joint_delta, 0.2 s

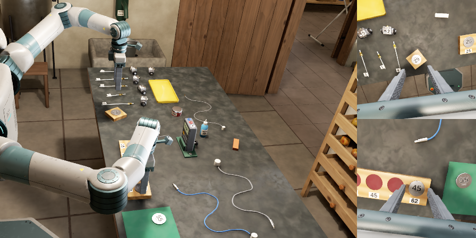R joints 95 35 -95 105 -87 87 -112, 590 -155 42, 0 0 -100, 3 -100 0, 64. L joints 120 60 -105 111 -73 95 -128, 527 360 181, 0 0 -100, 3 -100 0, 64. Torso joints 616. Camera 382 -1207 1072, 24 80 -56, 97 -19 13

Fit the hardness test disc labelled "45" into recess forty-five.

R492501497502491494501500
